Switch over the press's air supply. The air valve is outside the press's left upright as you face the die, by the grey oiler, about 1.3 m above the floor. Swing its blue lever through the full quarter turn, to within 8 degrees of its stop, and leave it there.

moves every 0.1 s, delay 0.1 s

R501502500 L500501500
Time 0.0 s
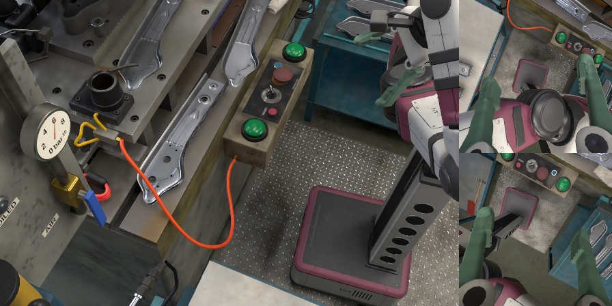C557 R576673532477596486519519596100e626659566 L558659392461590519476469592100e582648335

L498500500
L490497501501503502500
L476492503503507505500
Re504497498 L460487504504510508500
L443484502504512512500
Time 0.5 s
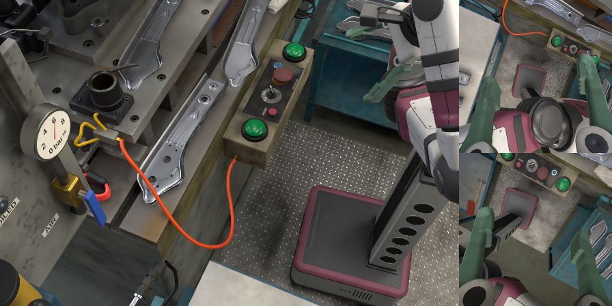C557 R577673532477596486519519596100e625660566 L551655393458587525484466592100e580648335

L429483498503512515500
L417486491502510517500
L408494480499508519500
L405505469494505519500e466521500
L408517459490501517500e474521500
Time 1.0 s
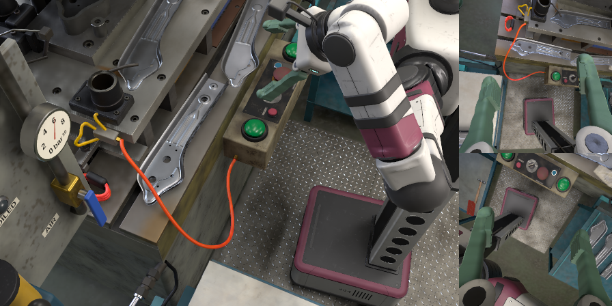C557 R576673532476596486519519596100e626660566 L508649388442572537513463592100e564654335

L417529452487499514500e478523500
L432536450485498510500e482523500
L448538452485497507500
R502501501 L464534461487497504500
L479525474490498502500
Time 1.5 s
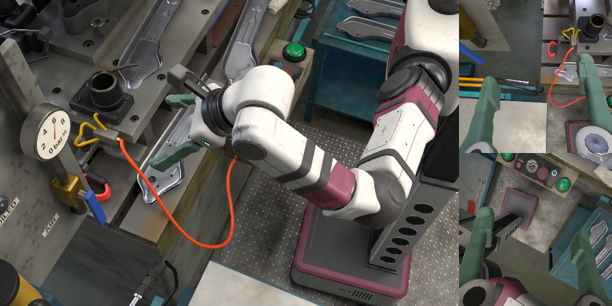C557 R576673532477596486519519596100e626660566 L470666363429567520517489598100e552666335

L491512487495498501500
hold
hold
hold
hold
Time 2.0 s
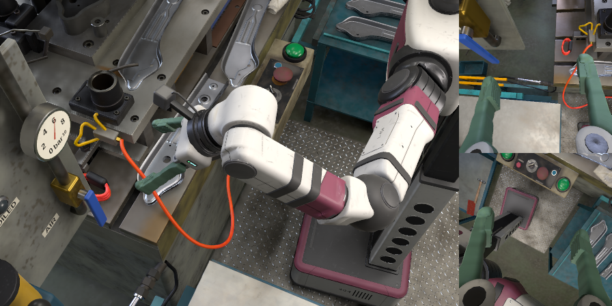C557 R576673532477596486519519596100e627659566 L466670358428568515515495599100e551669335

hold
L500502499
L500503500
hold
hold
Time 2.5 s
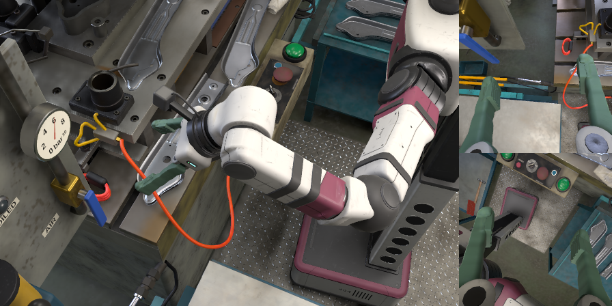C557 R576673532477596486519519596100e627659566 L466671358428568515515495599100e551669335

L501501500
hold
L500502498500500500460
L496505493499500500460
L492508487499501501460
L487513480498501502500
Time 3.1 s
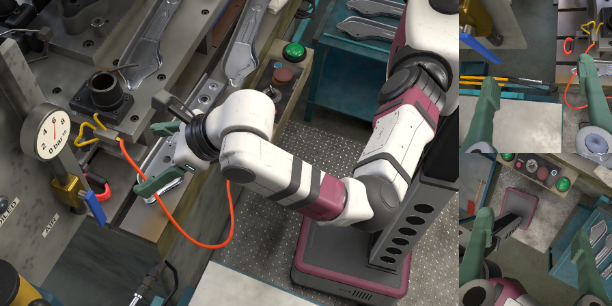C557 R576673532477596486519519596100e627659566 L465672356428568514516496599099e551670335

L484517474498500502460
L482518472498500502463
L481518474499500503500
L478518479499501505500
L475518483499502506500
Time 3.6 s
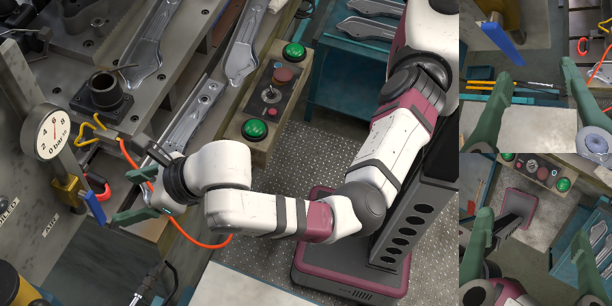C557 R576673532477596486519519596100e627659566 L455680343425565514517499598057e548675336

L475516491500503507500
L477513497501502507460
L482508500501501505460
L488505502500501504460
L495503501500501502461
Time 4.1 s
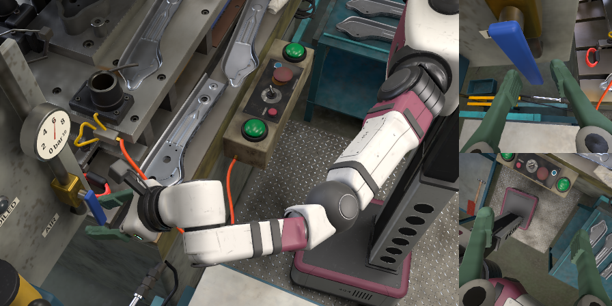C557 R576673532477596486519519596100e627659566 L443687339419556518522500598035e540683341

hold
L501500500
hold
hold
hold
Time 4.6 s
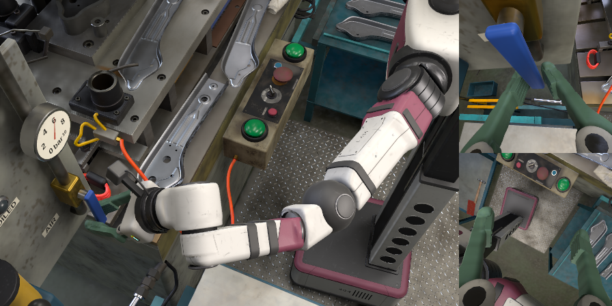C557 R576673532477596486519519596100e627659566 L442688339419555519522500597017e539684341

L501500501
L502499501
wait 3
L503499504505500499500
L505498508510500497500
L507498512515500495500
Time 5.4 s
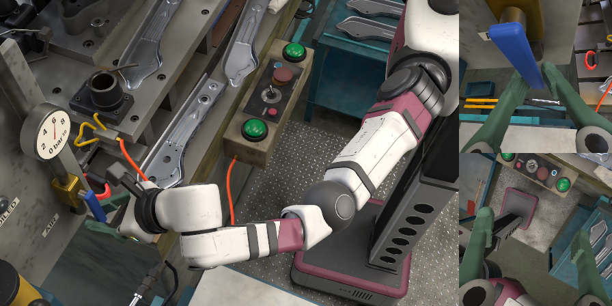C557 R576673531477596486519519596100e627659566 L442688340419556521522496597017e539684341

L508497515518500494500
L509496517519500494500
L509495517520500494500
L509493517520500494500
L509492517519500494500
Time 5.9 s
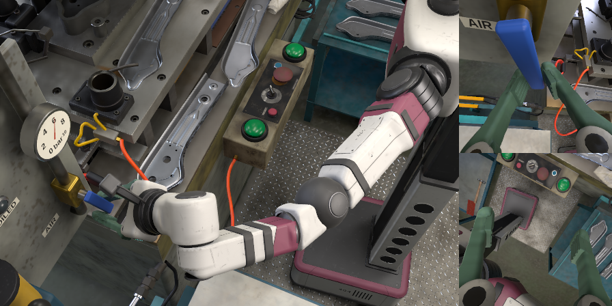C557 R575673531477596486519519596100e626659566 L444687345425555538518462591017e537683343

L508491516519500494500
L508490516520500494500
L508488515520500495500
L507487514520500495500
L507486514520500494500
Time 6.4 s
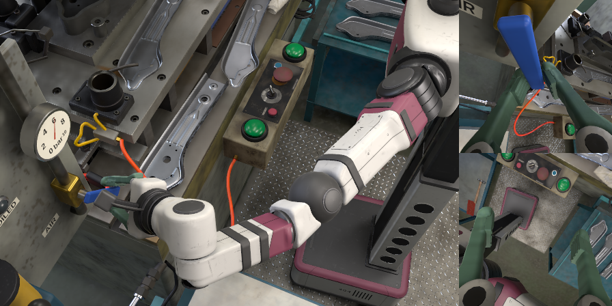C557 R575673531477596486519519596100e626659566 L447684350431548553512435575017e534682345

L506485513519499494500
L506484511519499495500
L505484510519499495500
L505483509519499495500
L504483508519498494500
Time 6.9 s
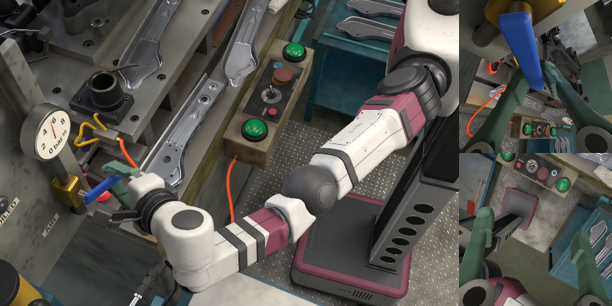C557 R576673531477596486519519596100e626659566 L449678355435535568499411545017e532681348

L504480507519498494500
L503480505519498494500
L502482504518498495500
L501484503517498495500
L501487502514499496500
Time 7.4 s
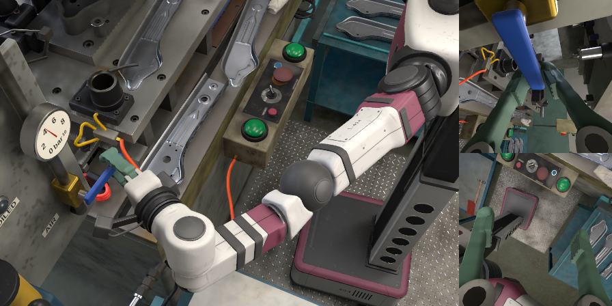C557 R576673532477596486519519596100e627659565 L450670357437519575485402513017e530680349

L501490501510499497500
L500492501506499499500
hold
L501493501
hold
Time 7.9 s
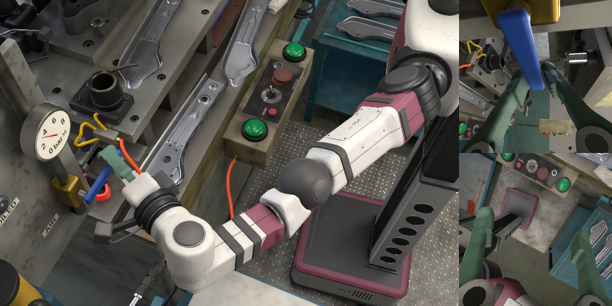C557 R576673532477596486519519596100e627659565 L450669357437514576480402502017e529680350

hold
L501495501502499501519
hold
hold
hold
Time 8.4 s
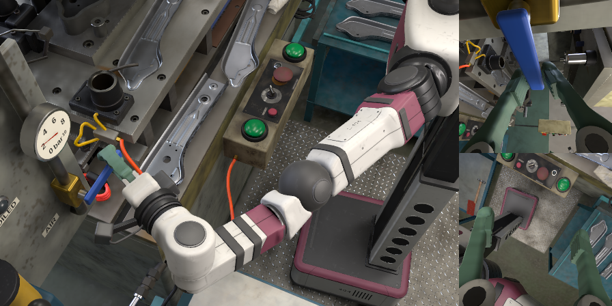C557 R576673532477596486519519596100e627659565 L450668357437513576481402501022e530681350

hold
hold
L500502500500500500540
L505503497498500499540
L512503494496501498540
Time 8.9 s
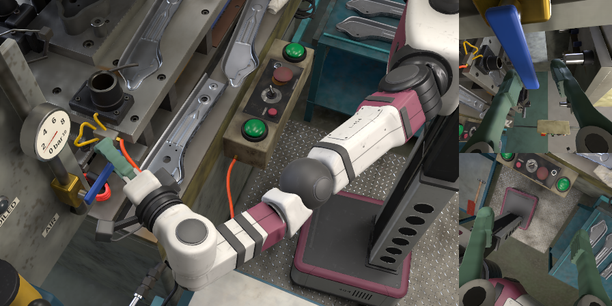C557 R576673532477596486519519596100e627659566 L450667357436513576481402501044e530680350

L521499490495501496540
L529494486493501495540
L534491484492501496535
L534488483494501496500
L528489485495500496500
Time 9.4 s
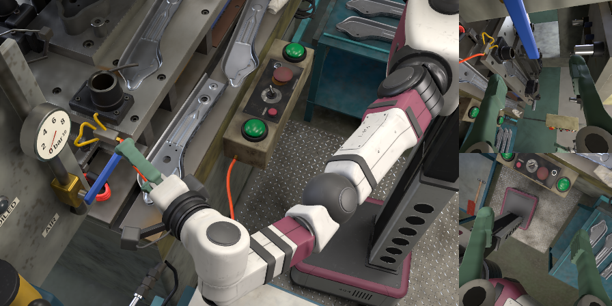C557 R576673532477596486519519596100e627659566 L464664350439526574474404513088e538679342

L520492489496500497500
L510496495
L503500500
hold
hold
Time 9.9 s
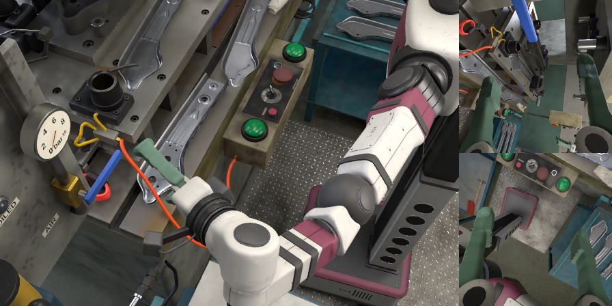C557 R576673532477596486519519596100e627659566 L471661346440532573471406517100e544674339

hold
hold
hold
L500502500
hold
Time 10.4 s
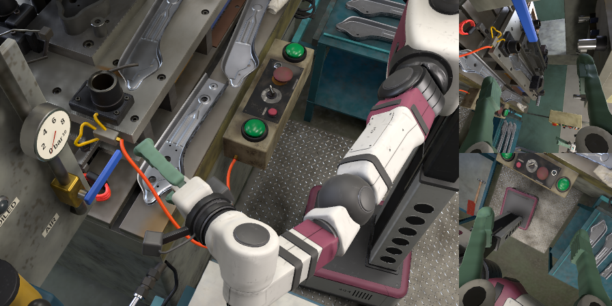C557 R576673532477596486519519596100e627659566 L471661346440532573471406517100e544674338

hold
hold
hold
hold
hold
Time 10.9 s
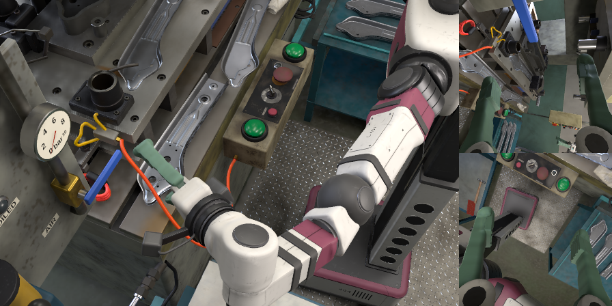C557 R576673532477596486519519596100e627659566 L471661346440532573471406517100e544674339

hold
hold
hold
hold
hold
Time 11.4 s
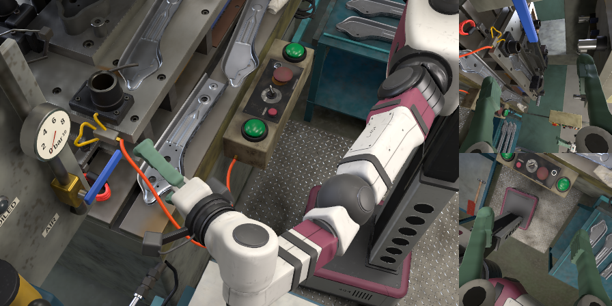C557 R576673532477596486519519596100e627659566 L471661346440532573471406517100e544674339

done
